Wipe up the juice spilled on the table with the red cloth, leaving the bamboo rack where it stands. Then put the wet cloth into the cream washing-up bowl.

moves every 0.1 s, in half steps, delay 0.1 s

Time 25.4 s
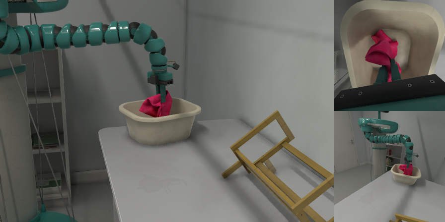C517 R494623668505600500572496431010e436547666

R497588498500500507500
R497572498500500504500
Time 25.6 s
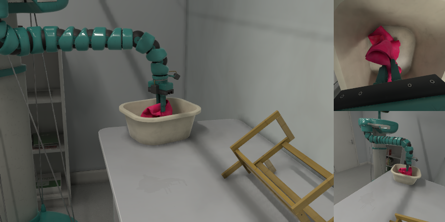C517 R494631668503600500572498431010e438549665

R497554498500500504500
R498528499
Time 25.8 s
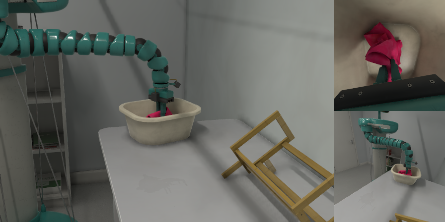C517 R494638668501600500572499431010e440555664

hold
hold
